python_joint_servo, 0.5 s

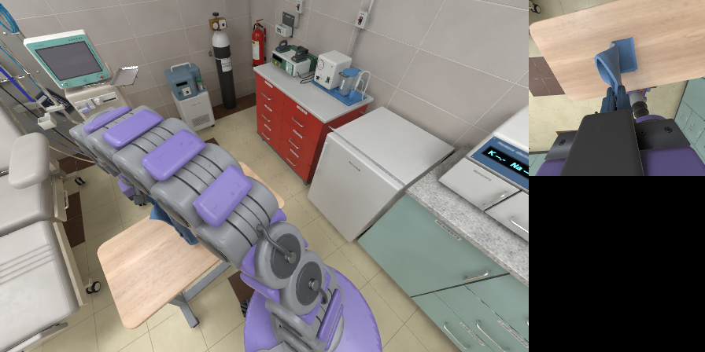R joints -34 13 0 18 -1 23 17, 506 319 1165, 2 -2 -100, 31 -95 2, 8. Torso joints 206. Base. Head -22 52. Camera 43 116 1747, 57 -23 -79, -38 -93 0
arm.servo_j([-0.596, 0.230, -0.005, 0.306, -0.019, 0.405, 0.294])
arm.gripper.move(0.008)
torso.move(0.206)
base.move(0.000, 0.000, 0.000)
head.move(-0.386, 0.911)

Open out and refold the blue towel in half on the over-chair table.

arm.servo_j([-0.607, 0.218, -0.004, 0.221, 0.005, 0.531, 0.283])
